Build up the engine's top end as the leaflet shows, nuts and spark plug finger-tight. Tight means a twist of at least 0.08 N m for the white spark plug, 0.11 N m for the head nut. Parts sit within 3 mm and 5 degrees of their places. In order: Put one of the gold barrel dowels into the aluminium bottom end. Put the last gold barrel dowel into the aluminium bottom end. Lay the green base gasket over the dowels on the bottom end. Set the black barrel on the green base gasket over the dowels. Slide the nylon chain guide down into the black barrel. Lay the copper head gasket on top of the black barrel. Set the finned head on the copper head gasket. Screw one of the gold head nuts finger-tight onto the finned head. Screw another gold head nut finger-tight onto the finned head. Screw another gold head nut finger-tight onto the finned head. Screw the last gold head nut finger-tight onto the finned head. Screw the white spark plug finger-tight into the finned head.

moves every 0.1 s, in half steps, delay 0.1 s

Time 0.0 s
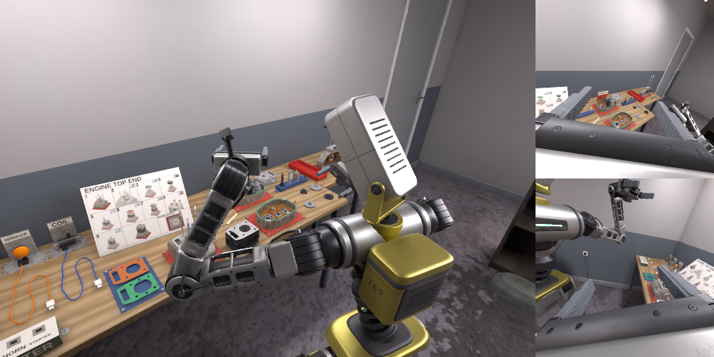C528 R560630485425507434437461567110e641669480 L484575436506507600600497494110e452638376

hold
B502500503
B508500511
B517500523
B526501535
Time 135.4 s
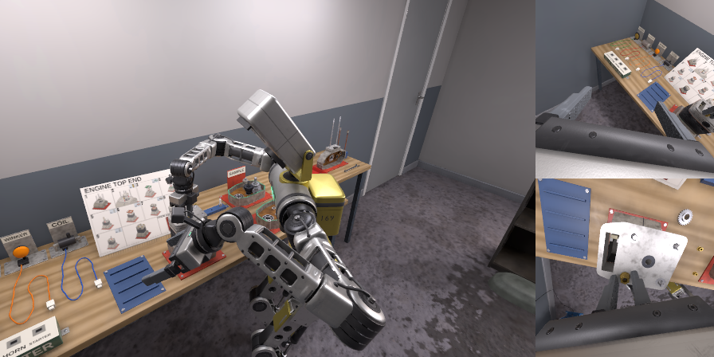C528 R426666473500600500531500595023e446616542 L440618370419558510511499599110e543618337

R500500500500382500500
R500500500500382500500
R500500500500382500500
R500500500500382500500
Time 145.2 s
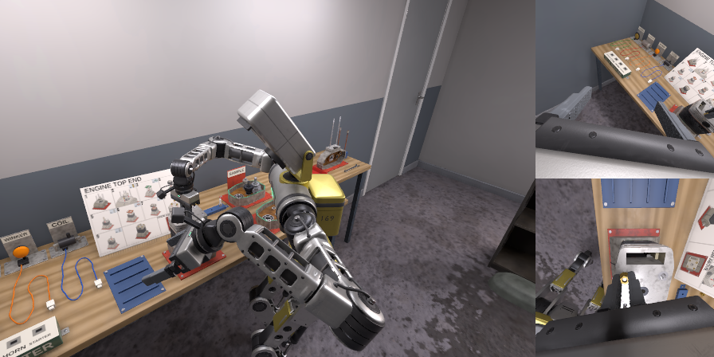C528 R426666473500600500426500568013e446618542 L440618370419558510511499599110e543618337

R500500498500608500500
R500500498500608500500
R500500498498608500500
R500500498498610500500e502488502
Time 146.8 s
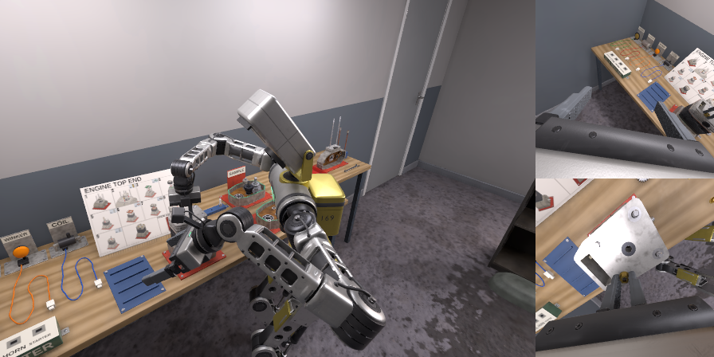C528 R426666473500600500598500522015e447614542 L440618370419558510511499599110e543618337

hold
hold
R500500500500500502515
hold
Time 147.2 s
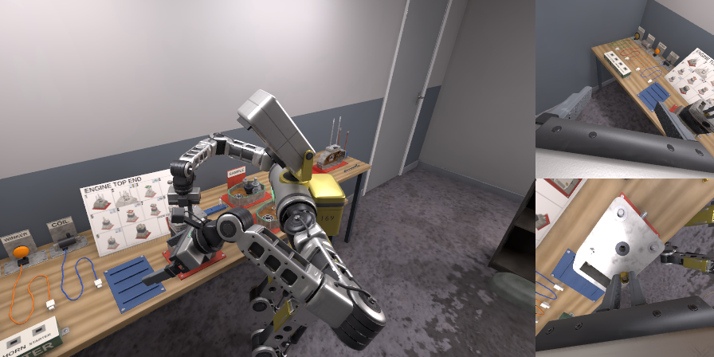C528 R426666473501600499599500510015e447614542 L440618370419558510511499599110e543618337

R500500500500500500500
hold
R500498500
R500480500
R500460506500496500500
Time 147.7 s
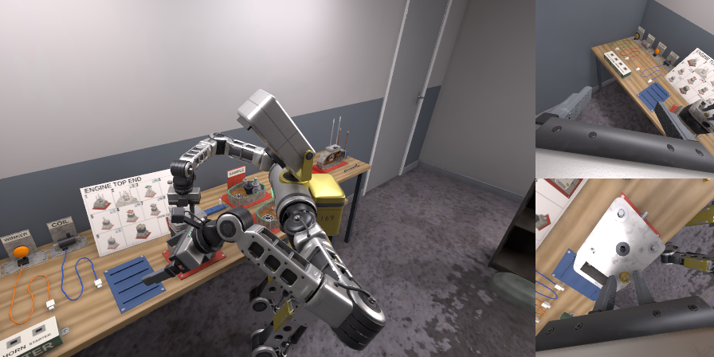C528 R426666473500600499599500510030e447614542 L440618370419558510511499599110e543618337

R499456534500482500500
R497466566500466500500
R494484592500454500500
R494504606500448500500
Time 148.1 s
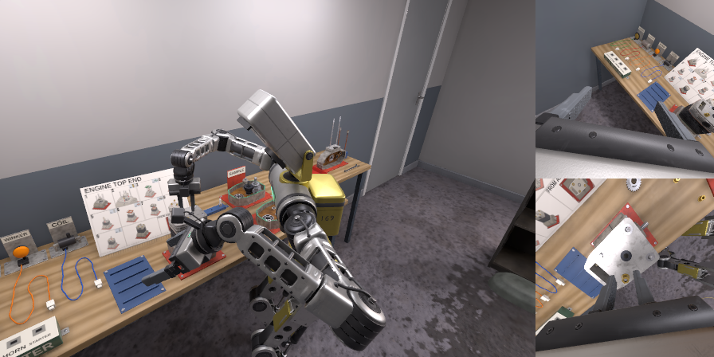C528 R426658480500600499597500523030e449611548 L440618370419558510511499599110e543618337

R493518610502444500500
R493522610502442500500e553518582
R495526610500440500500
R493528610500438500500
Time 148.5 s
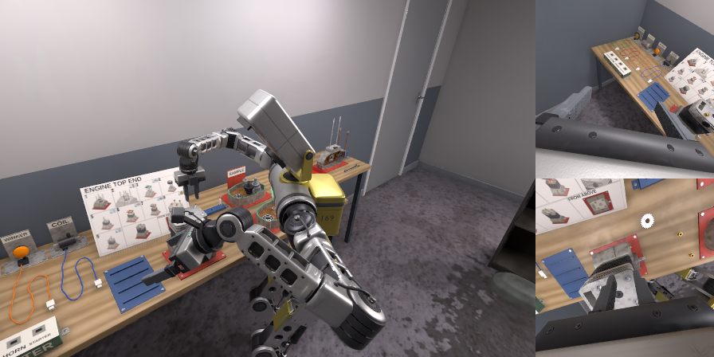C528 R425661503500600500580500559030e459615566 L440618370419558510511499599110e543618337

R493530608502436500500
R494530606502434500500
R496532606500436500500
R493532608500438500500
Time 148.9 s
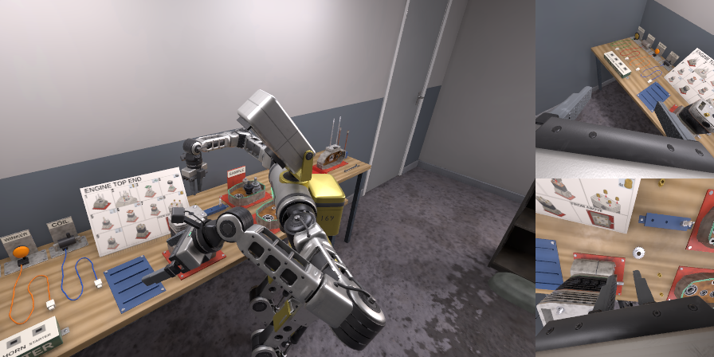C528 R424667526500600500545500589030e472621579 L440618370419558510511499599110e543618337

R493534608500438502500
R494536606502440502500
R494536606502442500500
R494534602500446500500
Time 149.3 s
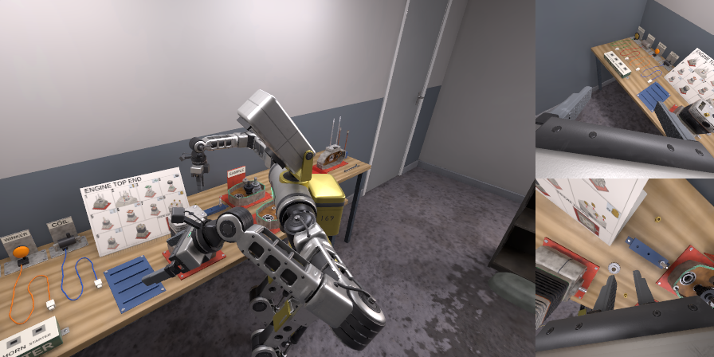C528 R423674550500600499502501600030e485625587 L440618370419558510511499599110e543618337

R494530588500456500500
R495524570502466502500
R498514540502480500500
R499504512500492500500
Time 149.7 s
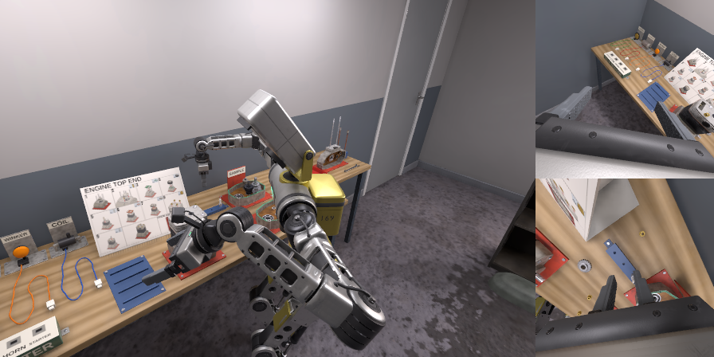C528 R423681569500600500469500595030e491626590 L440618370419558510511499599110e543618337

hold
hold
hold
hold
R509512516500506500505
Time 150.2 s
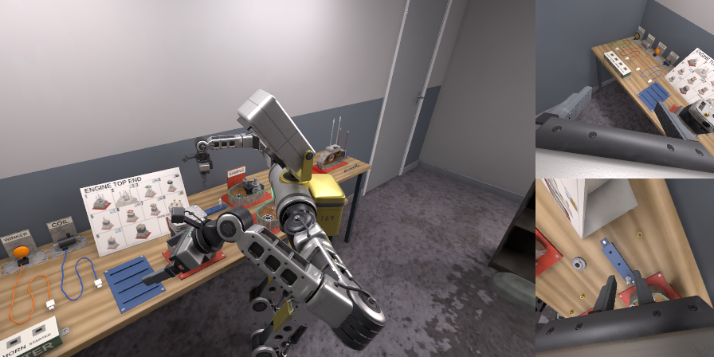C528 R423682570500600500466500594030e492626590 L440618370419558510511499599110e543618337

R519526535500512500500
R526538549500516500500
R528542553500516500500
R524538547500514500500
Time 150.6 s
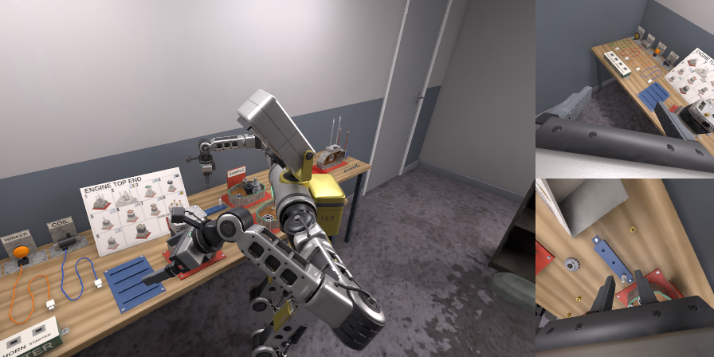C528 R426686576500600500473500596035e496627591 L440618370419558510511499599110e543618337

R519530535500512500500
R511516518
R504504506
hold
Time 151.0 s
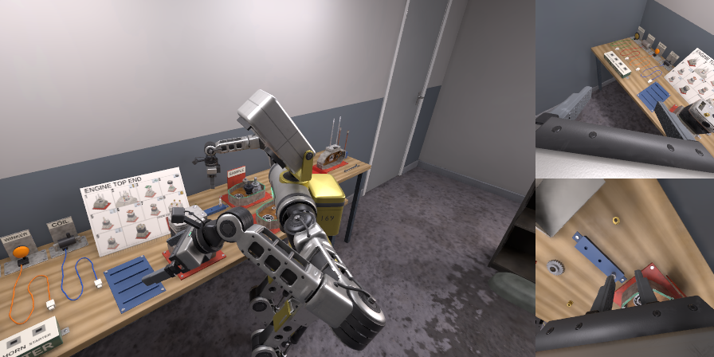C528 R430693584500600500481501598035e501627593 L440618370419558510511499599110e543618337

hold
R513482519500506500500
R526462537500514500500
R540452556500520500500
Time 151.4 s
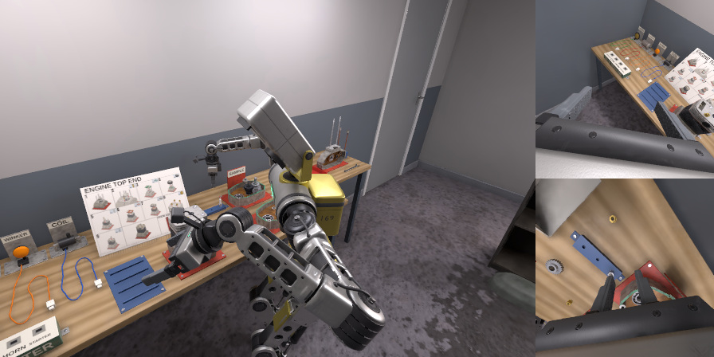C528 R432690587500600500484500599035e502627593 L440618370419558510511499599110e543618337

R547450564500522500500
R551446566500524500500e554500508
R551444562500522500500e546504506
R544450550500520498500e534504503
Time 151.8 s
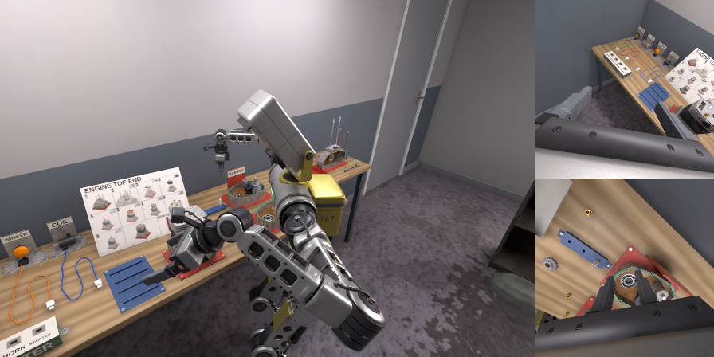C528 R443679600500600499501501600035e513626594 L440618370419558510511500599110e543618337

R531458535500514498500e522502501
R517476519500508500500e510500500
Re504500500
hold
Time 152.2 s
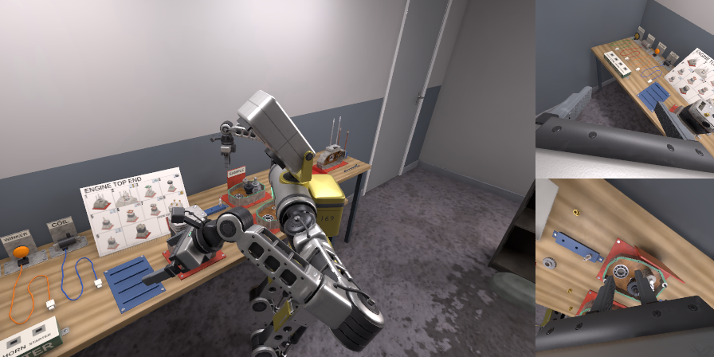C528 R449672606500600499510501600035e519627594 L440618370419558510511499599110e543619337

hold
hold
B499500501
B496500509
B490500523
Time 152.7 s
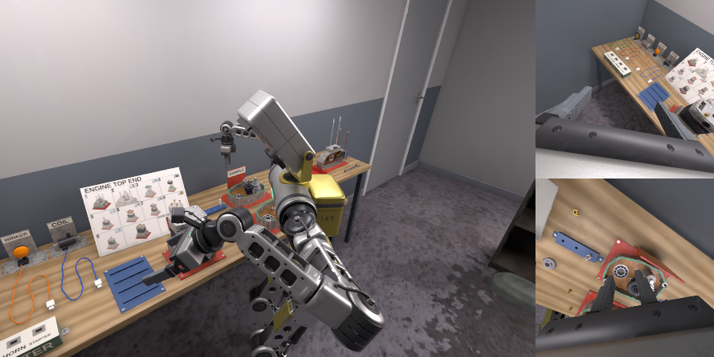C528 R448672606500600499510501600035e519627594 L440618370419558509511499599110e543619337

R500498498 L502500498 B484499540
R500498498 B478499554
R498500498 L504498498 B474499564
B472499568
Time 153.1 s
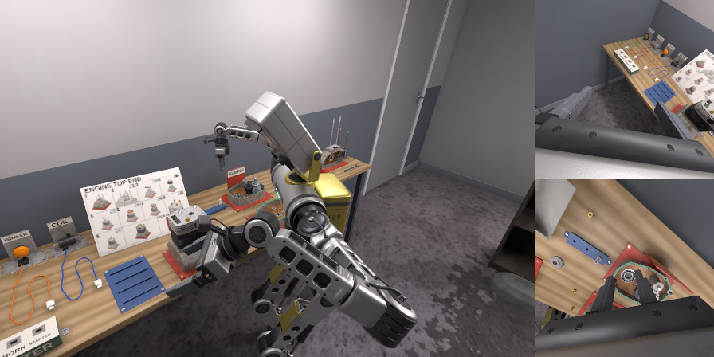C528 R440672597500600499499501600035e511626593 L457619361418558501500499600110e563618339

B473498568
B475498563
B479498553
B484499540
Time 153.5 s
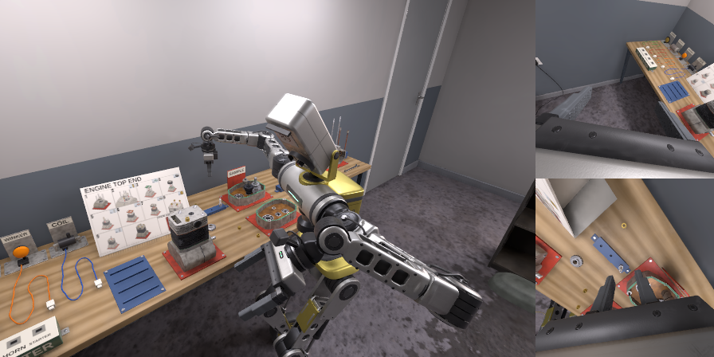C528 R427672577500600499479501598035e497626588 L491618350420557484481499598110e599618350

B491500524
R500500502 L496502500
R500500502 L494502500
hold
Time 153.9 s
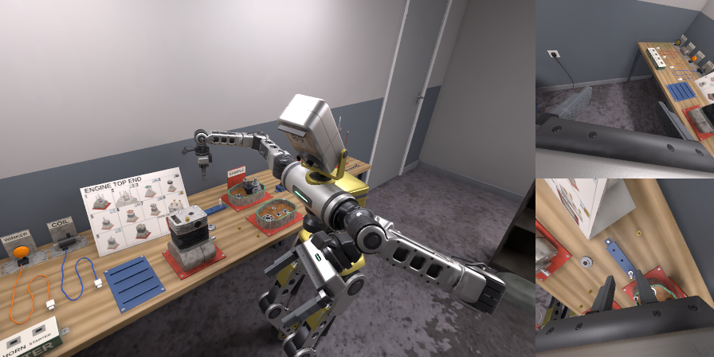C528 R423672569500600500471500596035e492626585 L505618347421557478473499596110e613618356

hold
hold
R487490513500498500500
R475486527500496500500
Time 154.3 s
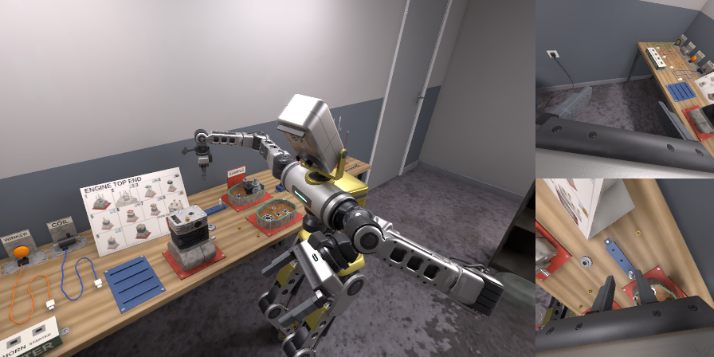C528 R423672569500600499471501596035e493626585 L504618347421558478473499596110e612619356

R460512542500496500500
R452546554500494500500
R448568556500492500500
R450574550502492500500
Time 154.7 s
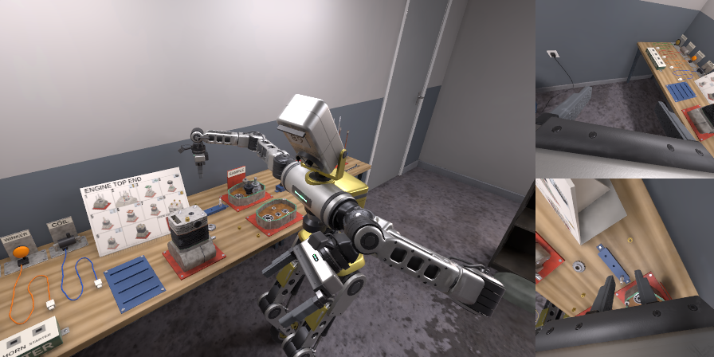C528 R415674578500600499468501595035e487626583 L504618347421558478473499596110e612619356

R456574544502494502500
R458574540502494502500
R463580534500492502500
R467586521500492500500
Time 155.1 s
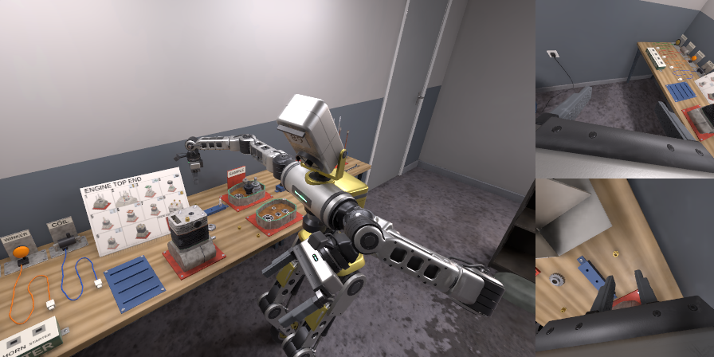C528 R406690588500600499463501593035e476628577 L504618347421558478473499596110e612619356

R488580492502494500500
R510564460502496502500
R526534447
R530510449
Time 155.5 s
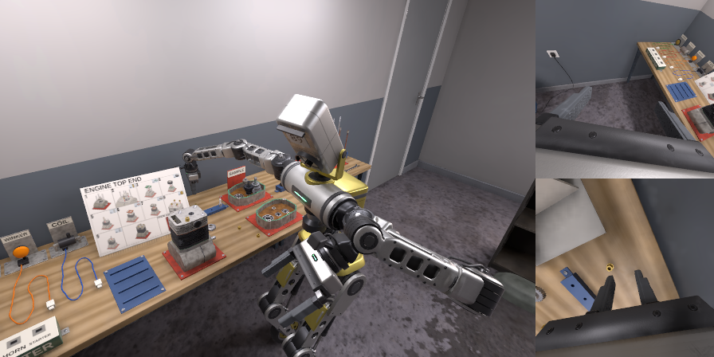C528 R403706586500600500459500591035e471632572 L504618347421558478473499596110e612619356

R519500469
hold
R500500500
hold
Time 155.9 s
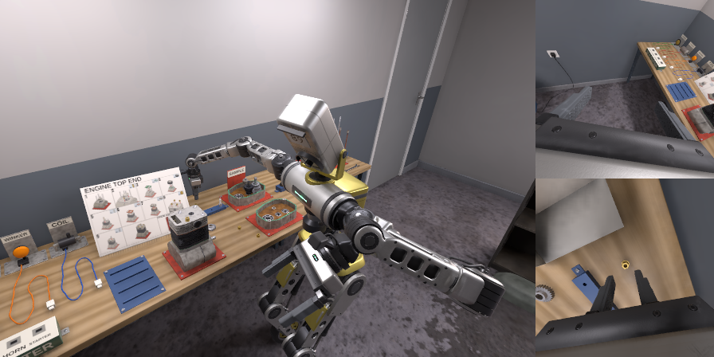C528 R407708579500600500459500591035e476630576 L504618347421558478473499596110e612619356

hold
hold
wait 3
R500510500500514500495
R500518500500528500500
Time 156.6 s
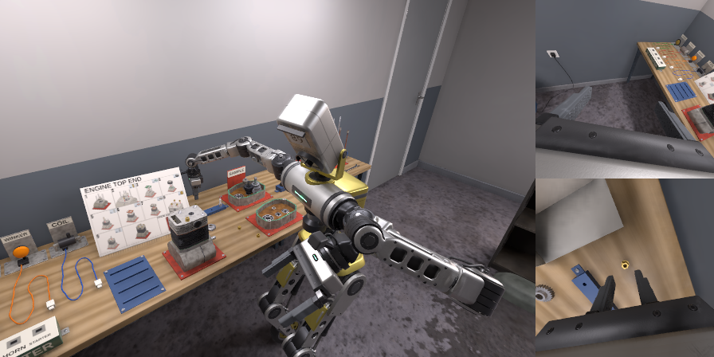C528 R407708579500600500460500592033e475630576 L504618347421558478473499596110e612619356

R498522500500534498500
R498522500500536498500
R498522500500536500500
R498520500500536500500
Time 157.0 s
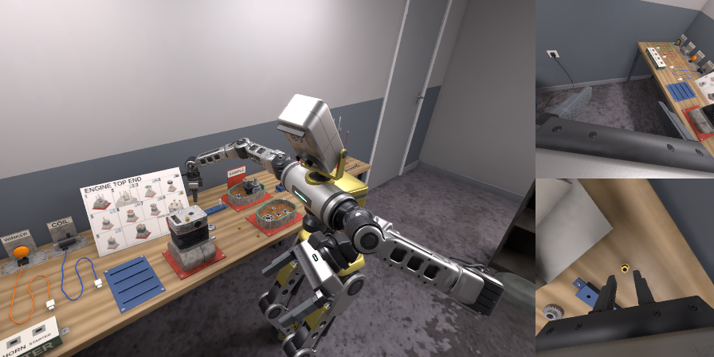C528 R407713579501600500484500599030e474632574 L504618347421558478473499596110e612619356

R498520500500534500500
R498522500500532500500
R500530500500520500500
R500534500
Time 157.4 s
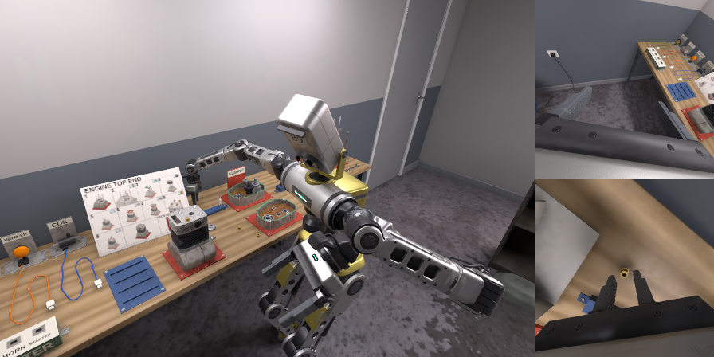C528 R406717580500600500509500600030e472633573 L504618347421558478473499596110e612619356

R500524500
hold
hold
hold
R500500500500500500470
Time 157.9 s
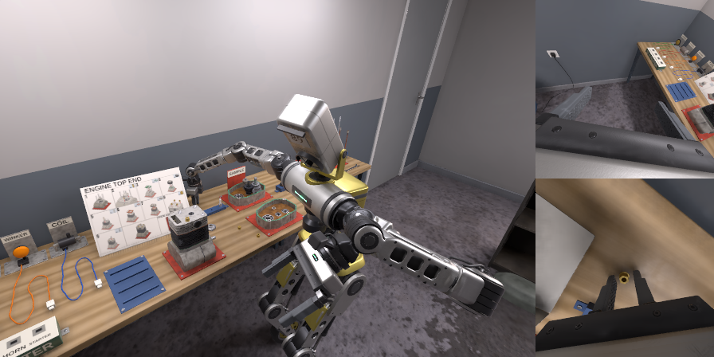C528 R406721580501600499510501600030e471635571 L504618347421558478473499596110e612619356

hold
hold
hold
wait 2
R500486500
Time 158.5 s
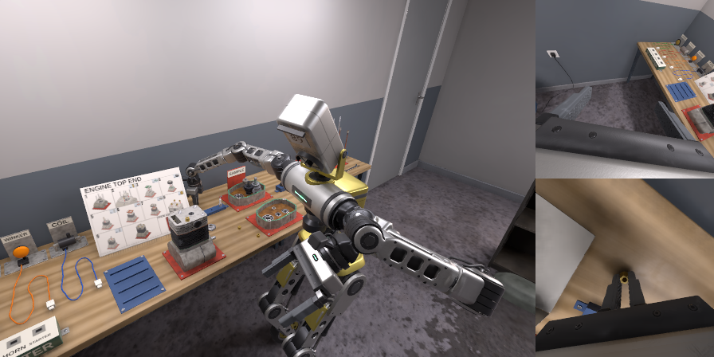C528 R406721580501600499510500600013e471635571 L504618347421558478473499596110e612619356

R498468500
R500446500
R500432500
R500422502500498500500
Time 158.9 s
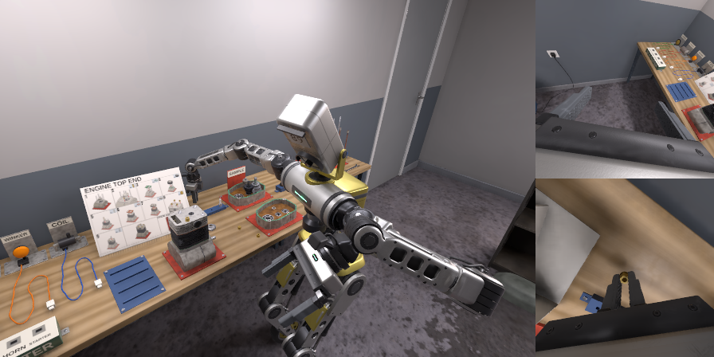C528 R406713580500600500510500600013e473633573 L504618347421558478473499596110e612619356

R498418504500492500500
R500420504500478500500
R500424504500466500500
R498432506500462500500
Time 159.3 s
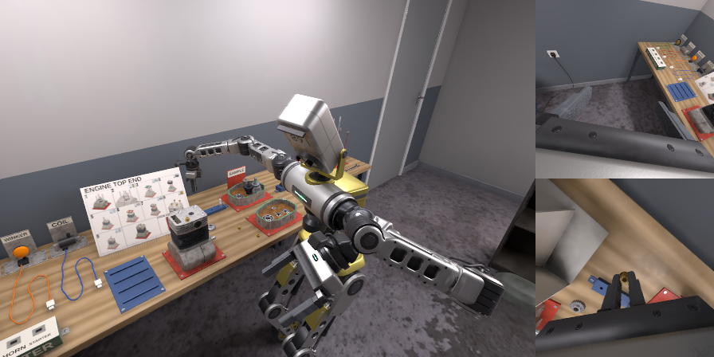C528 R406696580500600500498500600013e477629577 L504618347421558478473499596110e612619356

R498436506500460500500
R498424508500450500500
R497408512500438500500
R495398514500430500500
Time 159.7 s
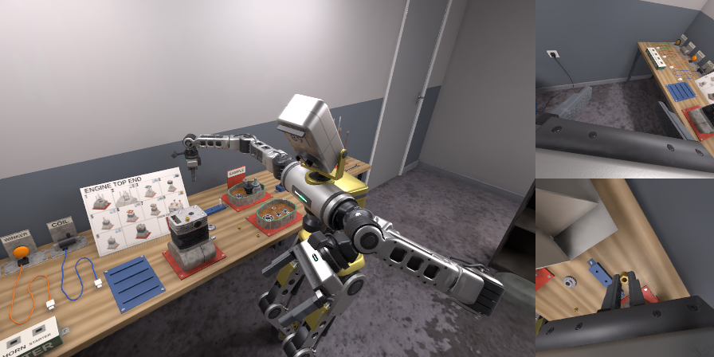C528 R406680582500600499465500593013e478627578 L504618347421558478473499596110e612619356

R495396514500422498500
R495394512502418500500e471478477
R498398508502418500500e473472475
R500418500500432500500e477474477
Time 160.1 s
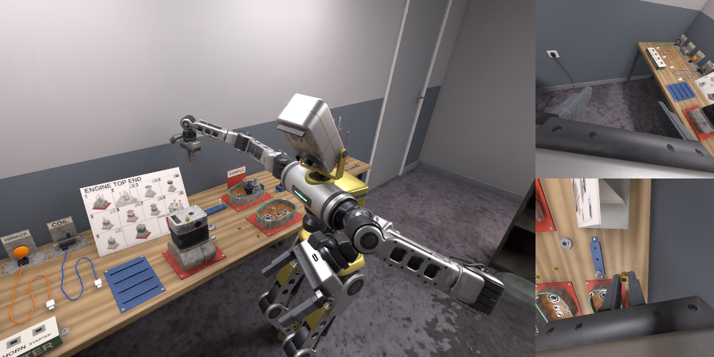C528 R405657585500600500419500559013e474624574 L504618347421558478473499596110e612618356

R500442492500446500500e483480483
R501452486500454500500e489478488
R503454480502454500500e496468494
R508458462500446500500e510464502
